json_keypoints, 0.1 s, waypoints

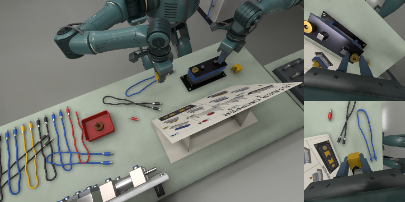R 386 -234 148, 1 0 -100, -100 -1 -1, 31. L 394 68 109, 0 0 -100, -41 91 0, 30. Base. Camera 693 -379 667, -39 13 -91, 40 92 -4
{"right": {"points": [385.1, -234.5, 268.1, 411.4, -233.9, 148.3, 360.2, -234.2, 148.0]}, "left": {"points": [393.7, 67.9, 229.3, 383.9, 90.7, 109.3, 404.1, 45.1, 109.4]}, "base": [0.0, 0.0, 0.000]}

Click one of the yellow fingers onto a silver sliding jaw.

{"right": {"points": [384.6, -234.2, 268.7, 395.7, -233.9, 148.8, 375.7, -234.3, 148.6]}, "left": {"points": [393.8, 68.0, 230.5, 371.6, 78.7, 110.4, 416.8, 57.6, 110.6]}, "base": [0.0, 0.5, 0.000]}
